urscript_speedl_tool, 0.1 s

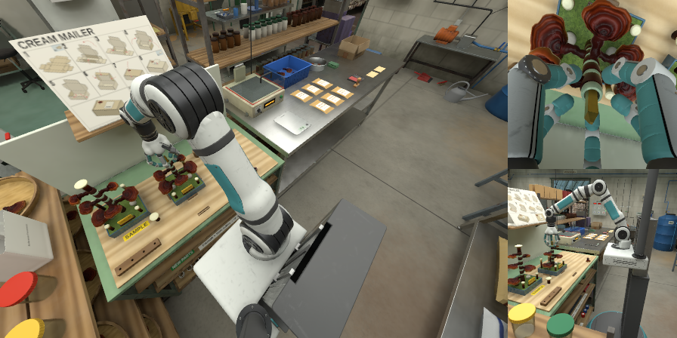R -397 608 484, 0 100 0, -99 0 -14, 45, tips 0 -31 146, 28 -9 146, 18 24 146, -18 24 146, -28 -9 146. Base. Camera 856, 0 81 58, 100 0 0

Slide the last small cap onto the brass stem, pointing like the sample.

speedl(in_tool([-0.001, 0.003, -0.024, 0.00, 0.00, 0.00]), a=5)
rq_move(176)
set_thumb([0.000, 0.000, 0.000])
set_index([0.000, 0.000, 0.000])
set_middle([0.000, 0.000, 0.000])
set_ring([0.000, 0.000, 0.000])
set_little([0.000, 0.000, 0.000])
set_base([0.000, 0.000, 0.00])
